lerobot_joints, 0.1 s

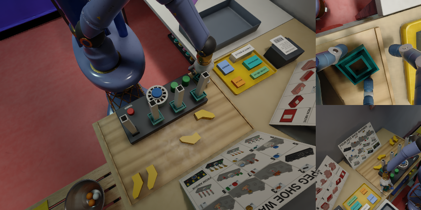R joints -51 40 -1 105 25 30 -16, 340 412 30, -6 23 -97, 70 70 12, 74, tips 0 -45 147, 38 22 147, -39 23 146. Torso joints 520. Base. Camera 660 16 726, -37 14 -92, 48 88 -6
{"j1.pos": -51.2, "j2.pos": 39.8, "j3.pos": -1.3, "j4.pos": 104.5, "j5.pos": 24.6, "j6.pos": 30.0, "j7.pos": -16.1, "grip.pos": 52, "thumb_x.pos": 0.0, "thumb_y.pos": -45.2, "thumb_z.pos": 146.8, "index_x.pos": 38.4, "index_y.pos": 22.3, "index_z.pos": 146.7, "middle_x.pos": -38.7, "middle_y.pos": 22.7, "middle_z.pos": 146.2, "t1.pos": 520.0, "forward.pos": 0.0, "left.pos": 0.0, "turn_left.pos": 0.0}

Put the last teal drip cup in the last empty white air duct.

{"j1.pos": -51.2, "j2.pos": 39.8, "j3.pos": -1.2, "j4.pos": 104.6, "j5.pos": 24.6, "j6.pos": 29.9, "j7.pos": -16.2, "grip.pos": 46, "thumb_x.pos": 0.0, "thumb_y.pos": -39.2, "thumb_z.pos": 146.8, "index_x.pos": 33.9, "index_y.pos": 19.3, "index_z.pos": 146.8, "middle_x.pos": -34.2, "middle_y.pos": 19.7, "middle_z.pos": 146.2, "t1.pos": 520.0, "forward.pos": 0.1, "left.pos": 0.0, "turn_left.pos": 0.0}
